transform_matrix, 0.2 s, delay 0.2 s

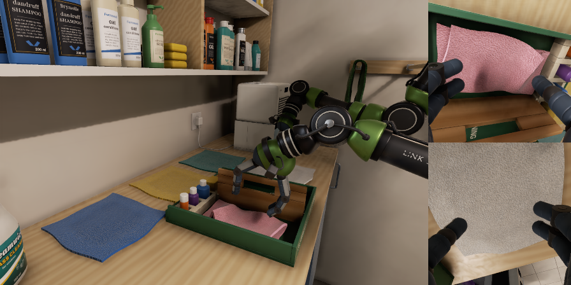R 548 -277 87, 0 1 -100, -33 -94 -1, 71, tips 0 -45 145, 12 44 147, -12 43 146. L 524 173 101, 34 0 -94, 94 10 34, 74, tips 0 45 145, 12 -47 146, -12 -46 146. Base. Camera 371 696 386, 43 -86 -27, -89 -45 2
right matrix: 0.944 -0.330 0.000 0.548 -0.330 -0.944 0.008 -0.277 -0.003 -0.007 -1.000 0.087; gripper: 0.071; thumb: 0.000 -0.045 0.145; index: 0.012 0.044 0.147; middle: -0.012 0.043 0.146
left matrix: -0.094 0.936 0.339 0.524 0.995 0.100 0.001 0.173 -0.033 0.337 -0.941 0.101; gripper: 0.074; thumb: 0.000 0.045 0.145; index: 0.012 -0.047 0.146; middle: -0.012 -0.046 0.146
base: 0.000 0.000 0.000

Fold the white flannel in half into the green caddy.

right matrix: 0.801 -0.599 0.000 0.546 -0.599 -0.801 0.000 -0.292 0.000 0.000 -1.000 0.090; gripper: 0.072; middle: -0.012 0.044 0.147
left matrix: -0.070 0.978 0.197 0.537 0.997 0.072 -0.002 0.104 -0.016 0.197 -0.980 0.153; gripper: 0.072; index: 0.012 -0.045 0.146; middle: -0.012 -0.044 0.146
